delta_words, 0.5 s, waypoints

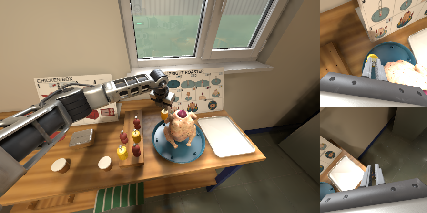R 563 282 211, 33 79 52, 84 0 -54, 10. L 26 402 450, 15 95 27, 88 -1 -48, 11. Base. Head 6 41. Camera 557, 0 66 75, 100 0 0

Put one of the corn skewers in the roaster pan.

R right 0 L left 2 down 20 away 2 close 2 B500500500
